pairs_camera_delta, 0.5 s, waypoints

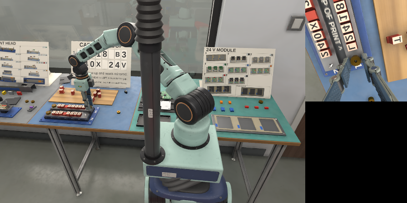R -360 19 1172, 1 81 59, 11 -59 80, 29. Base. Camera 746, -2 -81 -59

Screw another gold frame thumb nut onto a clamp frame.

position x=+12 y=+3 z=-4 rotation rx=+0.0 ry=+0.1 rz=+0.1 | base forward=+0 left=+0 turn_left=+0.0
